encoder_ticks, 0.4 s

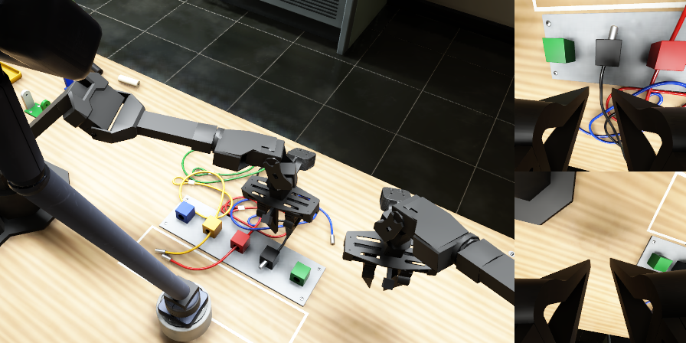R joints 57 -26 136 0 70 39, 173 -296 119, 0 1 -100, -30 95 1, 23. L joints 72 45 52 4 74 67, 225 -90 64, -2 -17 -98, 7 98 -17, 27. Camera -313 -285 893, 59 28 -75, 47 -88 3
2696,1756,3590,2050,2842,2495,23,2870,2555,2642,2096,2891,2813,27

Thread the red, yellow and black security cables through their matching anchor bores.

2696,1756,3590,2050,2842,2495,23,2853,2638,2485,2040,2993,2835,27
